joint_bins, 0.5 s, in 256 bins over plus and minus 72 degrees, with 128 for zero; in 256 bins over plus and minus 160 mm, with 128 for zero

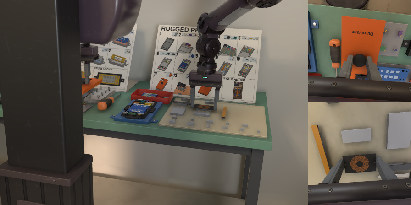R joints 77 44 -105 80 -65 -6 127, 505 -265 875, 0 0 -100, 1 100 0, 70. L joints 78 43 -96 109 -79 -13 155, 412 158 953, 0 0 -100, 0 100 0, 28. Torso joints 841. Base. Camera -723 -377 1283, 92 22 -31, 24 -97 2

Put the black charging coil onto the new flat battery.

130 130 129 132 125 128 130 139 128 128 128 128 128 128 128 0 128 128 128 128
